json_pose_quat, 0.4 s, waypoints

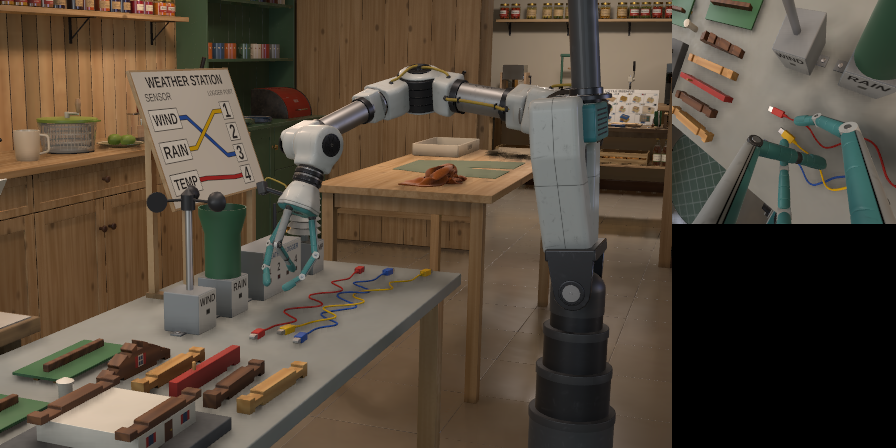R 561 168 860, 14 42 -90, -5 -90 -43, 55, tips 0 53 154, 21 12 200, -21 12 200. Base. Camera -298 1773 1305, 41 -90 -18, -91 -41 1
{"arm": {"position": [0.561, 0.168, 0.860], "rotation": [0.219, -0.973, 0.039, -0.061], "gripper": 0.055, "thumb": [0.000, 0.053, 0.154], "index": [0.021, 0.012, 0.200], "middle": [-0.021, 0.012, 0.200]}, "base": [0.000, 0.000, 0.000]}

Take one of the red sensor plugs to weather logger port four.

{"arm": {"position": [0.569, 0.206, 0.811], "rotation": [0.301, -0.953, -0.030, 0.010], "index": [0.022, 0.012, 0.200], "middle": [-0.022, 0.013, 0.200]}}
